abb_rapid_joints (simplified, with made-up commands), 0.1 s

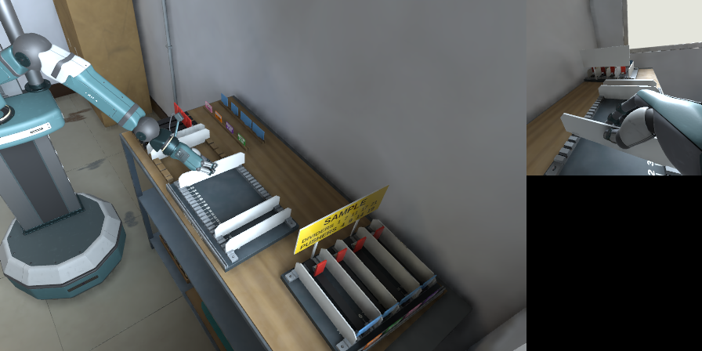R joints -40 51 77 -5 61, 630 533 111, 5 73 -68, 100 -7 -1, 0, tips 15 40 124, 24 53 125, 6 52 125. Torso joints 589. Base. Camera 1381 123 948, -53 45 -72, 59 81 7
MoveAbsJ [-40.3,51.3,77.5,-5.2,61.1], v10, fine, tool0;
g_MoveTo 0.0;
Set_thumb [15.2,39.7,123.8];
Set_index [24.1,52.9,124.6];
Set_middle [6.2,52.5,124.8];
Set_torso [589.2];
Set_base [0.0,0.0,0.0];

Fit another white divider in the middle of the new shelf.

MoveAbsJ [-40.3,51.4,77.4,-5.2,61.2], v300, fine, tool0;
Set_thumb [16.4,53.9,118.3];
Set_index [22.4,46.5,122.0];
Set_middle [5.5,45.2,121.0];
Set_base [40.8,0.0,0.0];
